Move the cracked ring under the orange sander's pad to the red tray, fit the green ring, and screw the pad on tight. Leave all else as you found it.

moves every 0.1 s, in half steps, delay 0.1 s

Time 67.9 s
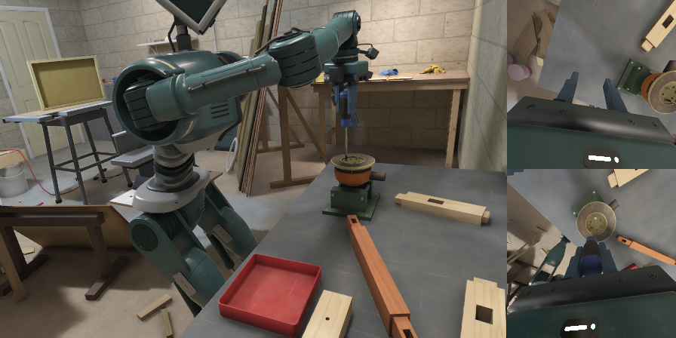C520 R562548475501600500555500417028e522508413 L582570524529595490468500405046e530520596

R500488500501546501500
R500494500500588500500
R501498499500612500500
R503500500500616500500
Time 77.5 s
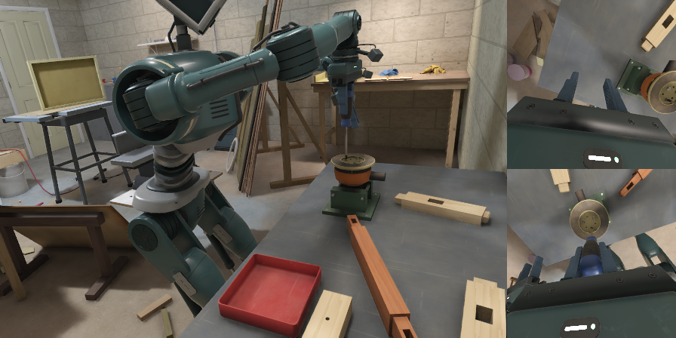C520 R562548475501600500448501415028e522505413 L582570524529595490468500405046e530520596

R499504501499380501500
R499504501499388501500
R499504501500426500500
hold
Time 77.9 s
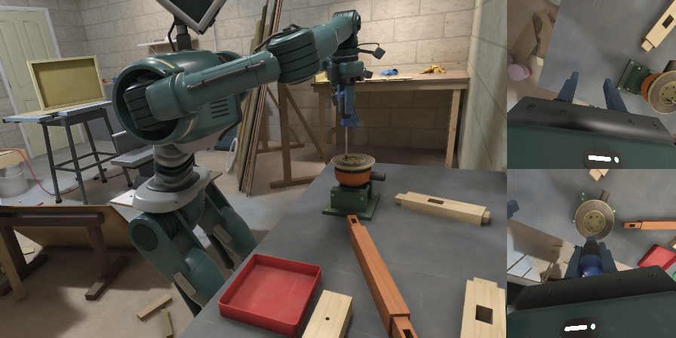C520 R562548475501600500524500403028e522506413 L582570524529595490468500405046e530520596

R500504500501494501500
hold
R500502500
R500496500
R500490500501506501500
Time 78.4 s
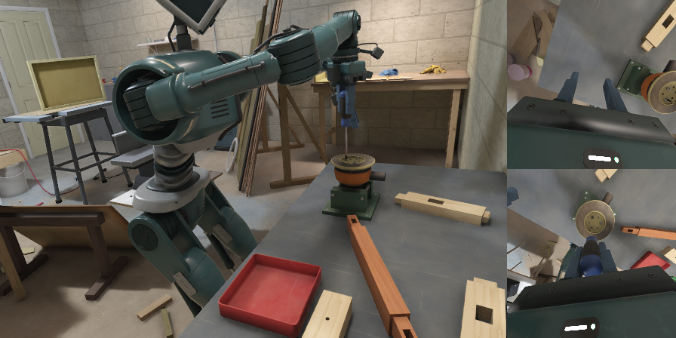C520 R562548475501600500529500404028e522507413 L582570524529595490468500405046e530520596

R500488500501544501500
R501494499500588500500
R501500499499610501500
R501500499501616501500
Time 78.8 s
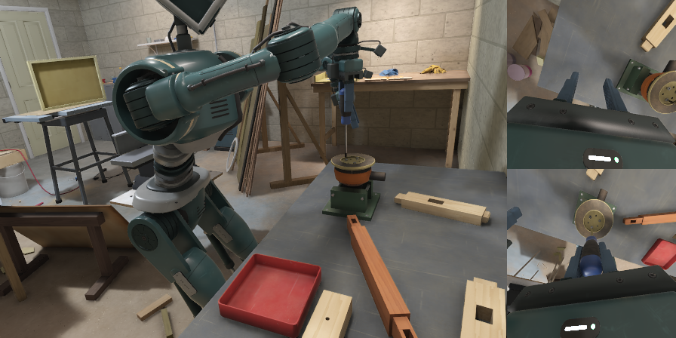C520 R562546475500600500489500401028e522505413 L582570524529595490468500405046e530520596

R500500500500616500500
R501498499500616500500
R500498500500616500500
R500500497501618501500
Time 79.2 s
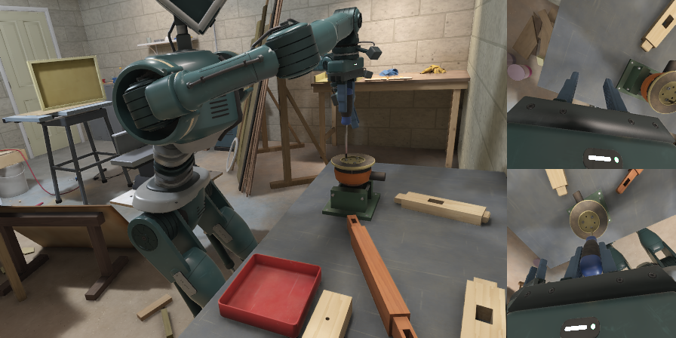C520 R562546475500600500426500433028e521503413 L582570524529595490468500405046e530520596

R499500499500616500500
R499500499500616500500
R499500501500616500500e493480501
R500500500501618501500
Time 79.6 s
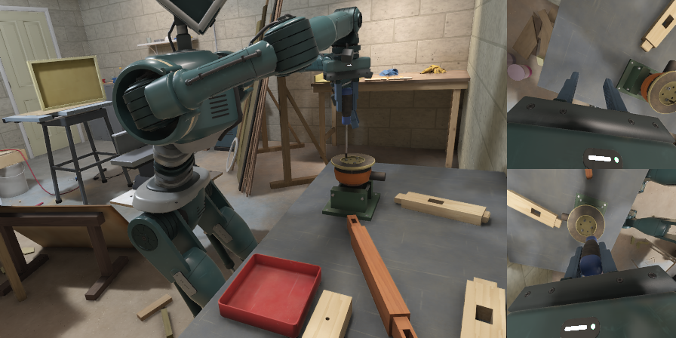C520 R562546475500600500402500521028e520500413 L582570524529595490468500405046e530520596

R499498499500618500500
R499500499500616500500
R499500499500616500500
R499500501501618501500
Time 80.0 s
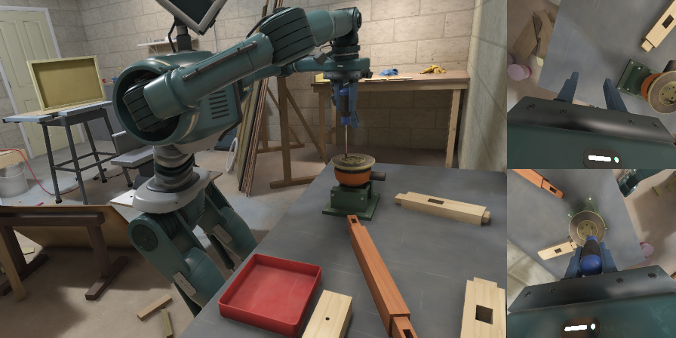C520 R562546474500600500441500581028e519497413 L582570524529595490468500405046e530520596

R499498501500616500500
R499498501500616500500
R500500500500616500500
R500500500501616501500
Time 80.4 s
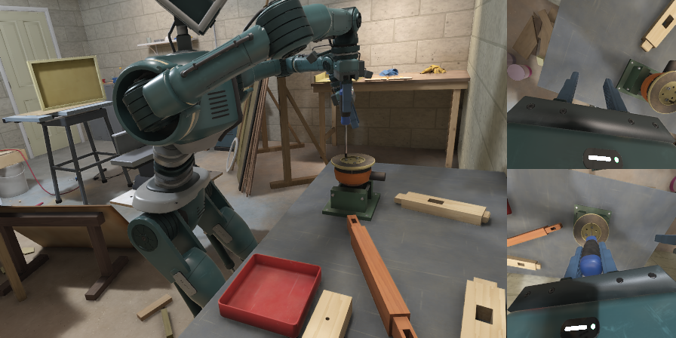C520 R562546475500600500521500598028e518494414 L582570524529595490468500405046e530520596

R499502501501616501500
R500502503500612500500e492474511
R500508503499588501500
R500510500500550500500
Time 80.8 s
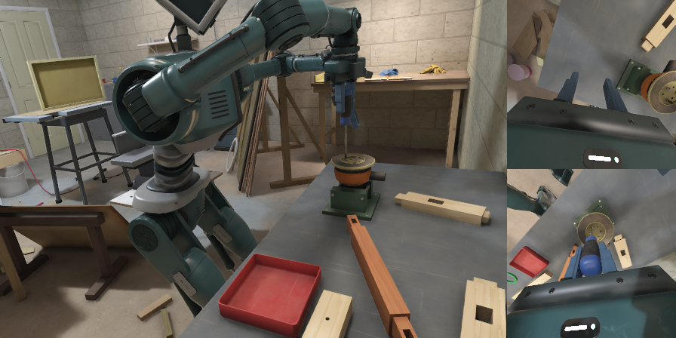C520 R562546475500600500590500544028e516489416 L582570524529595490468500405046e530519596

R501510499500480500500
R499504499501420501500
R499504499499390501500
R499504499500382500500
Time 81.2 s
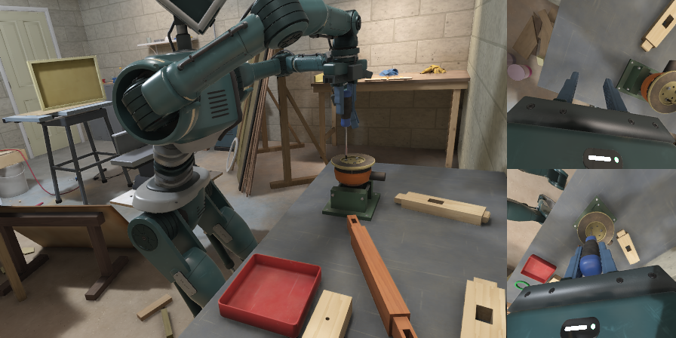C520 R562547475501600500578499563028e517491415 L582570524529595490468500405046e530520596

R500504497500380500500
R500504497499382501500
R501504499499380501500
R501504499499380501500
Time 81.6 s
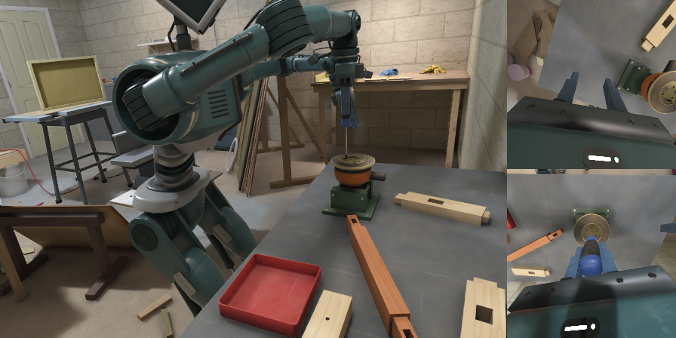C520 R562547475501600500516500599028e518494413 L582570524529595490468500405046e530520596

R501504499500380500500
R501504499500382500500
R501504499500380500500
R501504499500380500500
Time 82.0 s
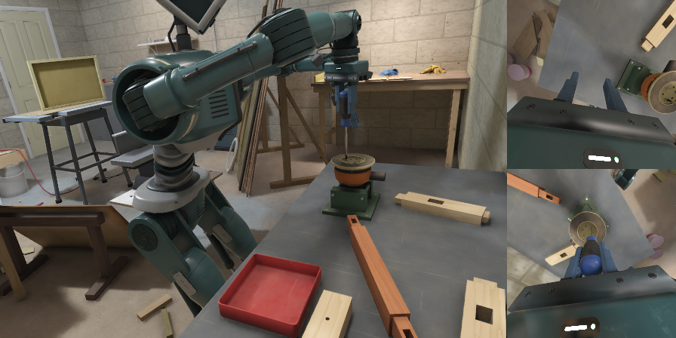C520 R562547475501600500430500571028e520499413 L582570524529595490468500405046e530520596

R500504500500382500500
R500504500500380500500
R501504501499380501500
R501504501499380501500
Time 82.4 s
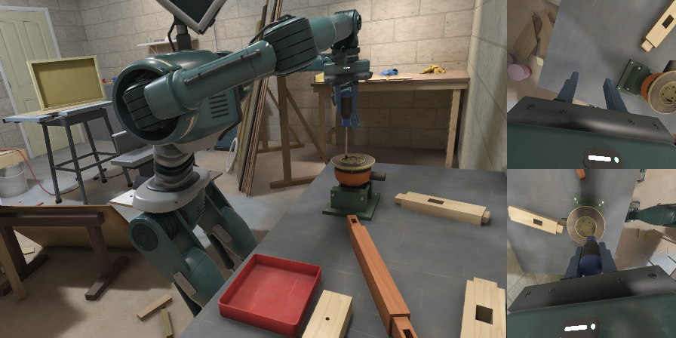C520 R562547475501600500400501495028e521503413 L582570524529595490468500405046e530520596

R500504500500382500500
R499504501500380500500
R499504501500380500500
R499504501499382501500
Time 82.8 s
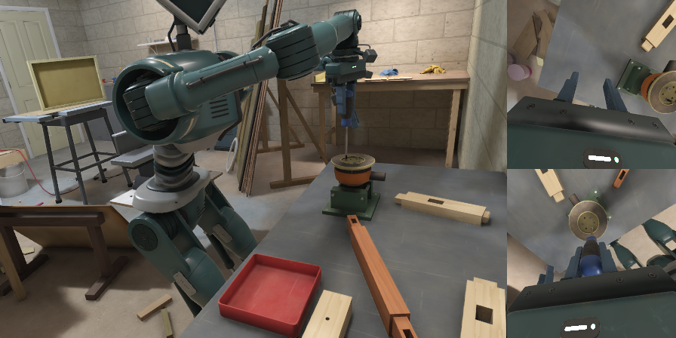C520 R562547475501600500437500423028e522505413 L582570524529595490468500405046e530520596

R499504501500380500500
R499504501500388500500
R500504500501426501500
hold
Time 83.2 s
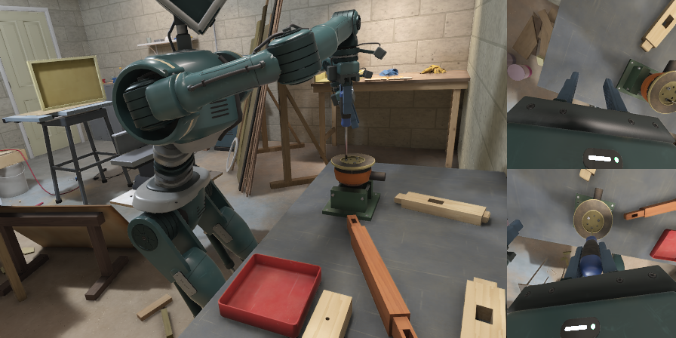C520 R562547475501600500503500400028e522507413 L582570524529595490468500405046e530520596

hold
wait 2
R499496501
R500490500499506501500
R500488500500544500500
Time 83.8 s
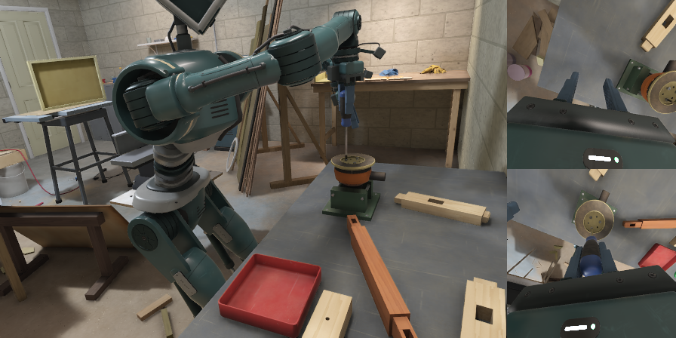C520 R562547475500600500515500401028e522507413 L582570524529595490468500405046e530520596

R501494499501588501500e496484499
R501498499501612501500
R501500499500616500500
R500500500500616500500
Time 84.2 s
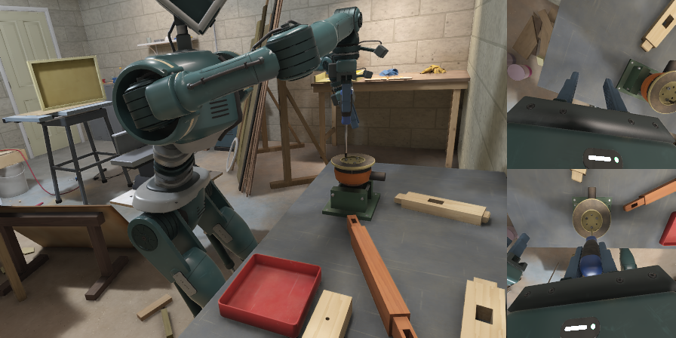C520 R562546475500600500455500411028e521504413 L582570524529595490468500405046e530520596

R499500499500616500500
R500500497501618501500
R501498499500616500500
R500498500500616500500
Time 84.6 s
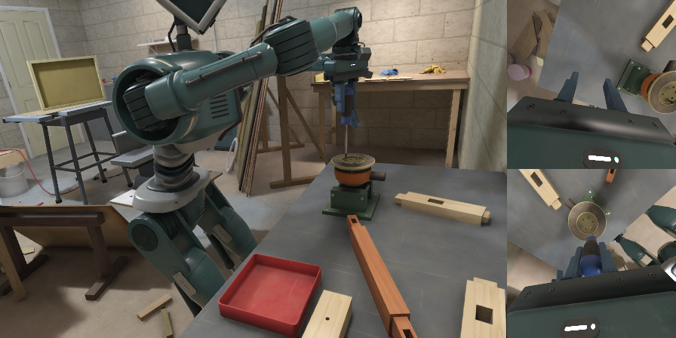C520 R562546475500600500404500473028e521501413 L582570524529595490468500405046e530520596

R497500500500616500500
R499500499500618500500
R499500499500616500500
R500500500500616500500
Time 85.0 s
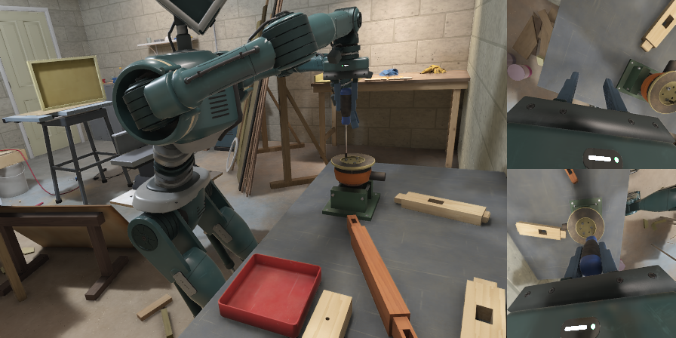C520 R562546474500600500416500554028e520499413 L582570524529595490468500405046e530520596

R499500501501616501500e492476503
R499498501501618501500
R499498501500616500500
R500500500500616500500
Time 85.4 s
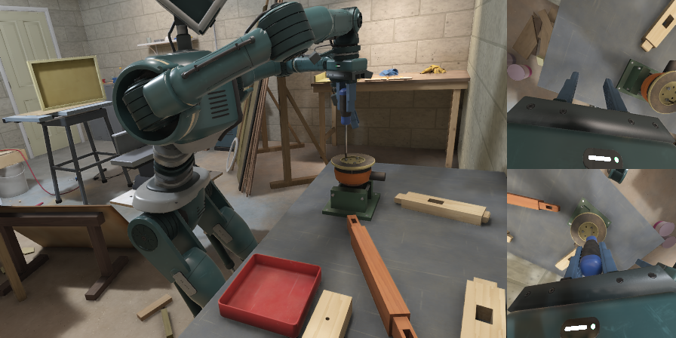C520 R562546475500600501473499596028e519495414 L582570524529595490468500405046e530520596

R499500501500616500500
R499500499500616500500
R499500501500616500500
R500500500501618501500
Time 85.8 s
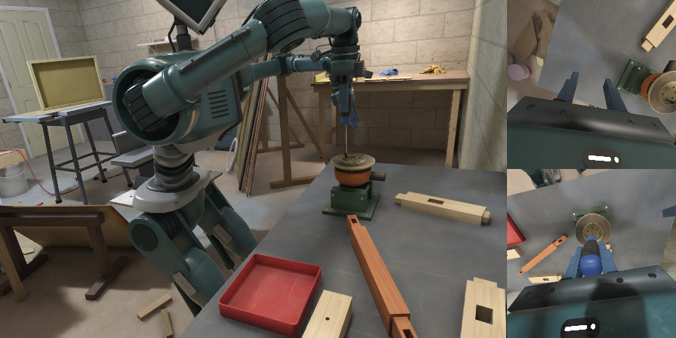C520 R562546475501600500562500579028e517490415 L582570524529595490468500405046e530520596

R501502501501612501500
R500508500499586501500
R499512501499548501500
R500508500500482500500
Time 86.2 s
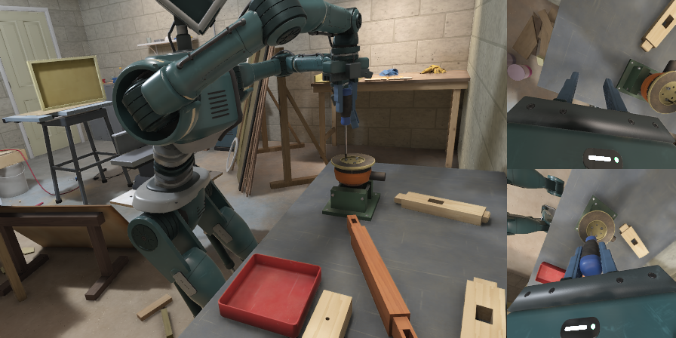C520 R562547475500600500597500525028e516488416 L582570524529595490468500405046e530520596

R499504499500420500500
R499504499500388500500
R499504499499384501500
R501504499499382501500
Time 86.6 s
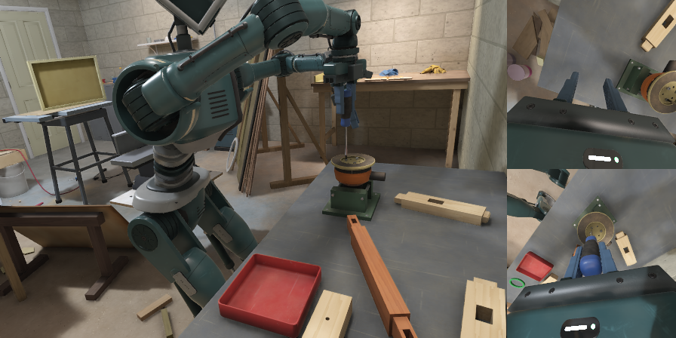C520 R562547475501600500573499568028e517491415 L582570524529595490468500405046e530520596

R500504497499380501500
R500504497500380500500
R500504497500382500500
R501504499499382501500
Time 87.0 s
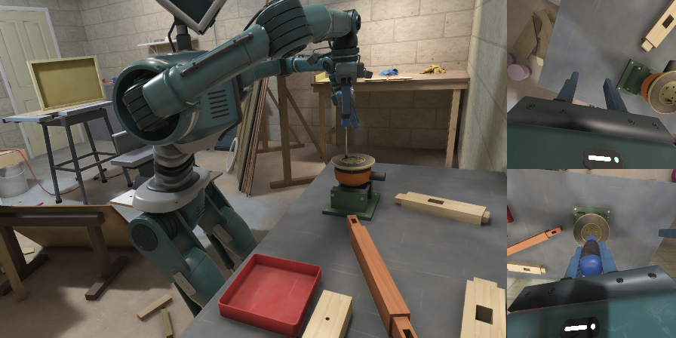C520 R562547475501600500499500600028e519496413 L582570524529595490468500405046e530520596

R501504499499380501500
R501504499499380501500
R501504499500382500500
R500504500500382500500
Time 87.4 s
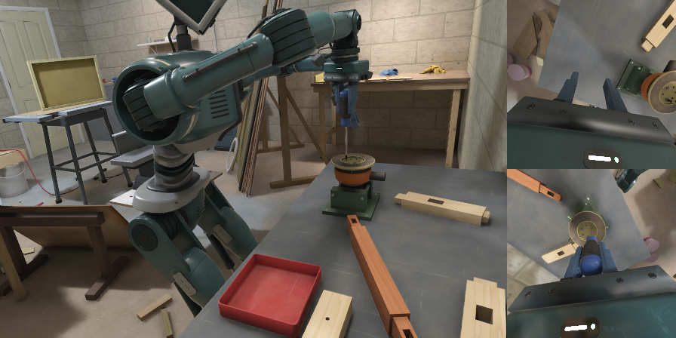C520 R562547475501600500432500573028e520499413 L582570524529595490468500405046e530520596

R500504500500382500500
R501504501499380501500e503510503
R501504501499380501500
R500504500500380500500
